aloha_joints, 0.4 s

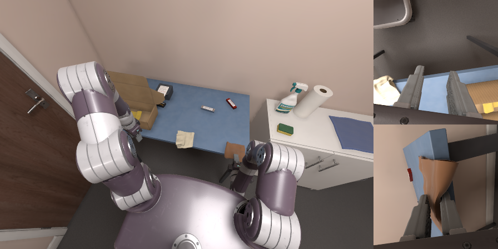R joints 4 71 64 73 -4 -97 -92, 414 -198 815, 94 0 -35, -35 0 -94, 19. L joints 36 11 40 106 0 22 -57, 316 376 1002, 1 0 -100, 34 94 0, 37. Torso joints 811. Base. Camera 12 18 1676, 55 14 -82, 24 -97 0
[0.633, 0.197, 0.702, 1.845, 0.006, 0.391, -0.988, 0.39, 0.074, 1.232, 1.121, 1.266, -0.073, -1.690, -1.608, 0.21, 0.811, 0.000, 0.000, 0.000]

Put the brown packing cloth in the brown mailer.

[0.633, 0.197, 0.702, 1.845, 0.006, 0.391, -0.988, 0.39, 0.071, 1.233, 1.122, 1.267, -0.070, -1.692, -1.607, 0.00, 0.811, 0.000, 0.000, 0.000]
